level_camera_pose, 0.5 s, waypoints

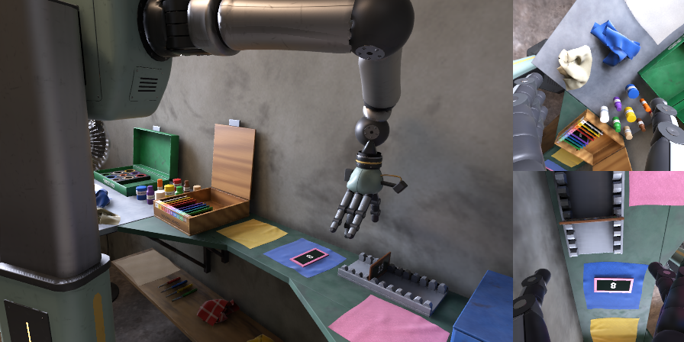R 273 318 766, 0 100 0, -71 0 -71, 123, tips 0 -71 145, 23 101 131, 0 70 146, -23 100 132. L -600 151 1177, 0 100 -1, 8 1 100, 126, tips 0 76 145, 23 -74 147, 0 -74 147, -23 -74 147. Base. Camera 454, 1 24 97, 100 -2 0
R568580441500600500429500429123t500500500i500500500m500500500r500500500 L350538544500600499508501600126t500500500i500500500m500500500r500500500 B500500500

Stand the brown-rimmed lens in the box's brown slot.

R579590433501600500429500429123i500503498r500504496
